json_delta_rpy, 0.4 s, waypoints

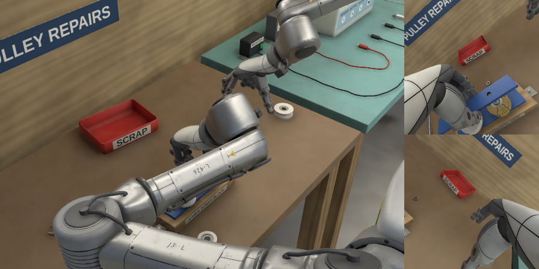R 598 -268 130, 0 0 -100, 99 17 0, 104, tips 9 -10 133, 26 112 135, 7 113 135, -11 43 71. L 560 -17 100, 0 0 -100, -100 0 0, 27, tips 15 -29 134, 25 -73 135, 7 -73 135, -11 -47 60. Base. Camera 6 628 861, 50 -61 -61, -77 -64 1

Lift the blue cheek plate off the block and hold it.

{"right": {"position": {"x": -0.2, "y": 0.1, "z": 0.2}, "thumb": {"thumb_x": 0.1, "thumb_y": -0.1, "thumb_z": 0.3}, "index": {"index_x": -0.6, "index_y": -0.3, "index_z": 0.6}, "middle": {"middle_x": 0.1, "middle_y": 0.1, "middle_z": -0.1}, "ring": {"ring_x": 0.0, "ring_y": 0.0, "ring_z": -0.4}}, "left": {"position": {"x": 4.4, "y": 67.1, "z": 30.7}, "rotation": {"roll": 0.1, "pitch": 0.1, "yaw": -10.8}, "grip": 0.12, "thumb": {"thumb_x": 0.6, "thumb_y": -14.3, "thumb_z": -4.2}, "index": {"index_x": -0.5, "index_y": 6.2, "index_z": -2.0}, "middle": {"middle_x": -0.3, "middle_y": 6.2, "middle_z": -2.6}, "ring": {"ring_x": 0.0, "ring_y": -0.1, "ring_z": 0.0}}}
